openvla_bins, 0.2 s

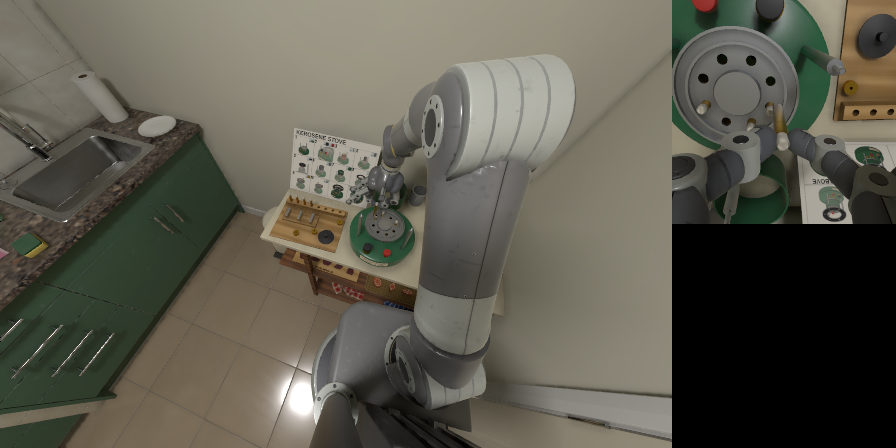R 153 -80 834, -7 51 86, -94 -31 11, 6, tips 0 -17 175, 30 99 175, 0 12 177, -30 103 173. Base. Camera 1709, 0 -54 -84

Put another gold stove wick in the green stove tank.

162 141 110 128 114 104 0 128 128 128 128 128 128 128 128 128 128 128 128 128 128 128
